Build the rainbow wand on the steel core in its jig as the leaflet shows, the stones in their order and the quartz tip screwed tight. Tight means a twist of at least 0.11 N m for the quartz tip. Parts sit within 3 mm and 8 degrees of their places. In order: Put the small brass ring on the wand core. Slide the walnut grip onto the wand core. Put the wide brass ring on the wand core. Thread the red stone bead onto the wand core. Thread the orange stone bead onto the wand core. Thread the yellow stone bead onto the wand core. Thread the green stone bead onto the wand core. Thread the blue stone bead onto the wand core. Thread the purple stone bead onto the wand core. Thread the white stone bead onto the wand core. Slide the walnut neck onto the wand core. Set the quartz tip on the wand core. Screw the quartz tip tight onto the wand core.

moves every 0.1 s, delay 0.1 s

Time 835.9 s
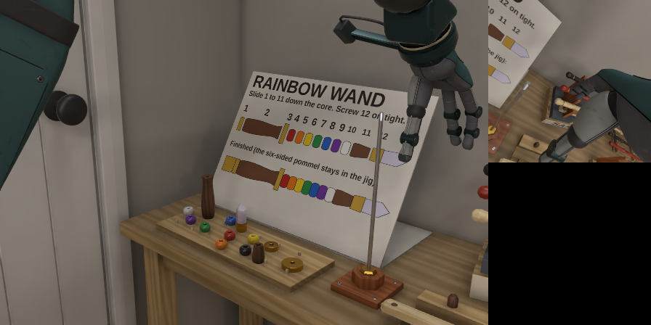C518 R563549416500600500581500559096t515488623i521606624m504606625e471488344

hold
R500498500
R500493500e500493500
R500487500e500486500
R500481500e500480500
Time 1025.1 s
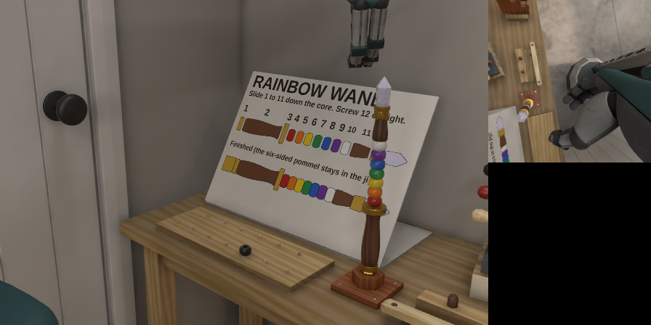C518 R536515414505580560494560420047t515516624i524578625m507578626e466449345

done
